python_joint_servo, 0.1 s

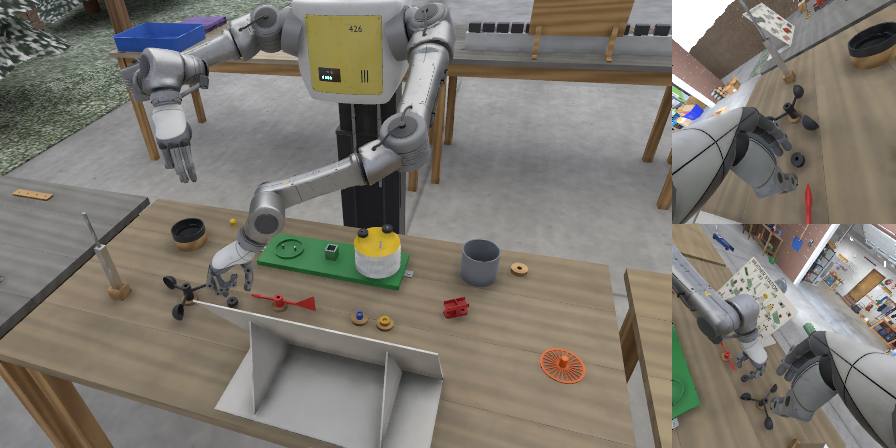R joints 51 62 -37 124 64 -77 35, 624 -217 319, 0 0 -100, 86 50 0, 33, tips 15 26 134, 25 75 135, 7 75 135, -11 44 71. L joints 68 17 -78 68 70 -40 4, 707 -108 60, -1 1 -100, -47 88 1, 35, tips 14 -25 134, 26 -76 135, 7 -77 136, -11 -44 71. Torso joints 793. Base. Camera 1404 446 847, -75 -30 -59, -33 94 -7
right.servo_j([0.883, 1.077, -0.646, 2.161, 1.122, -1.343, 0.615])
right.gripper.move(0.033)
right.move_thumb(0.015, 0.026, 0.134)
right.move_index(0.025, 0.075, 0.135)
right.move_middle(0.007, 0.075, 0.135)
right.move_ring(-0.011, 0.044, 0.071)
left.servo_j([1.186, 0.298, -1.369, 1.195, 1.222, -0.697, 0.077])
left.gripper.move(0.035)
left.move_thumb(0.014, -0.025, 0.134)
left.move_index(0.026, -0.076, 0.135)
left.move_middle(0.007, -0.077, 0.136)
left.move_ring(-0.011, -0.044, 0.071)
torso.move(0.793)
base.move(0.000, 0.000, 0.000)

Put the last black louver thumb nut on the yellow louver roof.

right.servo_j([0.884, 1.081, -0.642, 2.155, 1.130, -1.342, 0.607])
left.servo_j([1.189, 0.244, -1.370, 1.134, 1.181, -0.687, 0.123])
left.move_thumb(0.015, -0.026, 0.134)
left.move_index(0.026, -0.075, 0.135)
left.move_middle(0.007, -0.077, 0.135)
left.move_ring(-0.011, -0.044, 0.072)
